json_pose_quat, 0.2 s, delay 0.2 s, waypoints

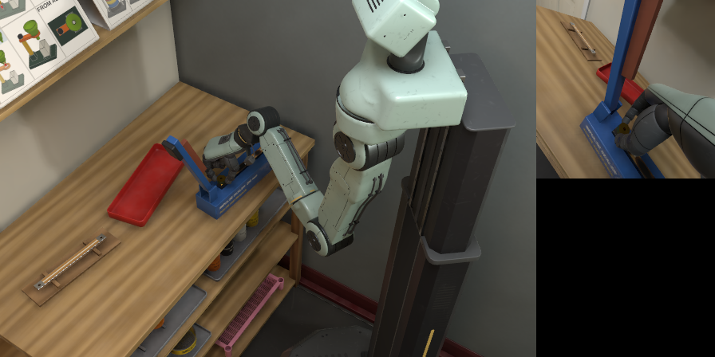R 374 -386 99, 0 0 -100, 93 -37 0, 10, tips 20 35 148, 21 77 150, 8 52 79, -13 50 70. Base. Camera 405 981 1531, -8 -68 -73, -99 12 0
{"arm": {"position": [0.374, -0.386, 0.099], "rotation": [0.001, -0.828, -0.561, 0.001], "gripper": 0.010, "thumb": [0.020, 0.035, 0.148], "index": [0.021, 0.077, 0.150], "middle": [0.008, 0.052, 0.079], "ring": [-0.013, 0.050, 0.070]}, "base": [0.000, 0.000, 0.000]}

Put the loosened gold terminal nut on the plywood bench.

{"arm": {"position": [0.397, -0.420, 0.116], "rotation": [0.000, -0.826, -0.564, -0.002], "gripper": 0.000, "thumb": [0.021, 0.042, 0.147], "index": [0.022, 0.070, 0.148], "middle": [0.008, 0.053, 0.077], "ring": [-0.013, 0.051, 0.068]}, "base": [0.000, 0.000, 0.001]}
